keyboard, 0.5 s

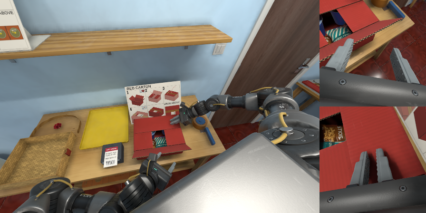R 83 658 460, -77 64 -1, -2 0 100, 14. L 28 553 181, 47 58 67, 82 0 -57, 65. Base. Head -28 48. Camera 818, 0 74 67, 100 0 0

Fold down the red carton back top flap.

L> d7 f53 w5 i1 e1
